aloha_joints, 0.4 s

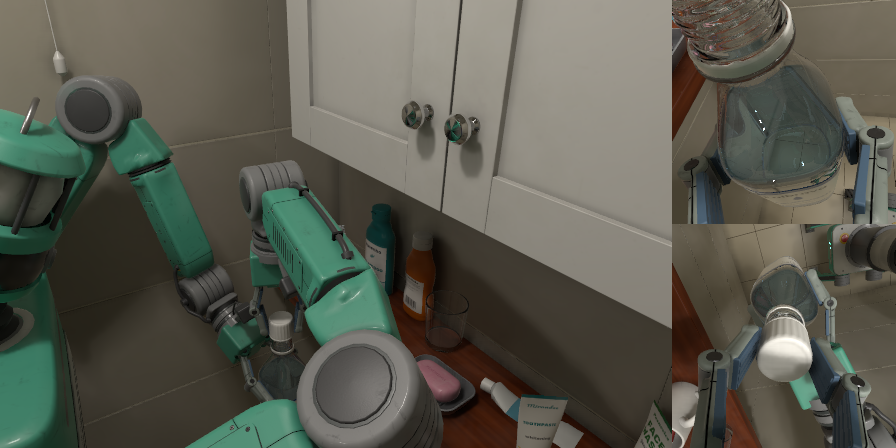R joints 116 18 96 100 -63 -99 -162, 401 -44 1297, 0 0 -100, -92 38 0, 37. L joints 149 -6 28 131 130 -42 9, 401 -49 1177, 30 -83 -48, -94 -35 0, 69. Torso joints 440. Camera 171 -621 1764, 44 78 -44, 87 -49 0
[2.599, -0.098, 0.485, 2.288, 2.268, -0.732, 0.150, 0.59, 2.023, 0.310, 1.678, 1.739, -1.108, -1.726, -2.831, 0.32, 0.440]

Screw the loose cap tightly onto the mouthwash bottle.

[2.601, -0.096, 0.485, 2.290, 2.268, -0.731, 0.151, 0.58, 2.011, 0.315, 1.666, 1.760, -1.120, -1.706, -2.824, 0.24, 0.440]
